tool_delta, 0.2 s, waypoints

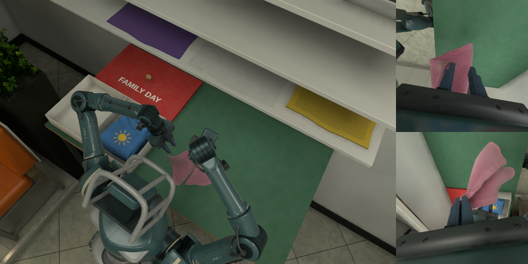R 72 906 465, 10 85 52, -46 51 -73, 3. L -55 1108 549, 36 92 -16, 51 -5 86, 28. Base. Camera 1420, 5 87 49, 100 -5 0

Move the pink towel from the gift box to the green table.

R500500500500500500497 L504500497500494501508
